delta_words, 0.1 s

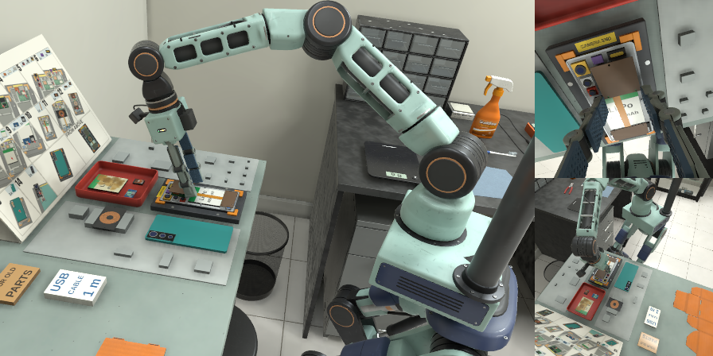R -105 574 835, 34 94 -4, 13 0 99, 47. Base. Camera 1444, 6 55 83, 99 -11 0

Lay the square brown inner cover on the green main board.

R down 3 close 10 B500500500
